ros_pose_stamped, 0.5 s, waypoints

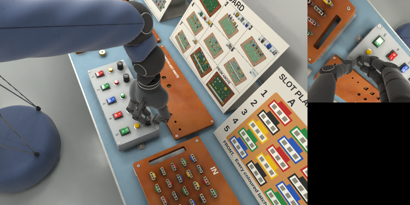R 601 -695 77, 1 1 -100, -54 84 1, 9, tips 0 -16 176, 15 17 177, -15 14 177. Base. Camera 393 -1055 779, 30 48 -83, 85 -52 1
pose: {position: {x: 0.6008, y: -0.6953, z: 0.0773}, orientation: {x: -0.283, y: 0.959, z: 0.004, w: 0.004}}
gripper: {position: 0.0090}
thumb: {thumb_x: 0.0000, thumb_y: -0.0162, thumb_z: 0.1764}
index: {index_x: 0.0152, index_y: 0.0166, index_z: 0.1775}
middle: {middle_x: -0.0152, middle_y: 0.0141, middle_z: 0.1772}
base: {forward: 0.0000, left: 0.0000, turn_left: 0.000}

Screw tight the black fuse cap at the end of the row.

pose: {position: {x: 0.5978, y: -0.6937, z: 0.0762}, orientation: {x: 0.173, y: 0.985, z: 0.006, w: 0.000}}
gripper: {position: 0.0000}
thumb: {thumb_x: 0.0000, thumb_y: -0.0055, thumb_z: 0.1718}
index: {index_x: 0.0152, index_y: 0.0099, index_z: 0.1751}
middle: {middle_x: -0.0152, middle_y: 0.0082, middle_z: 0.1746}
base: {forward: -0.0001, left: 0.0000, turn_left: 0.000}
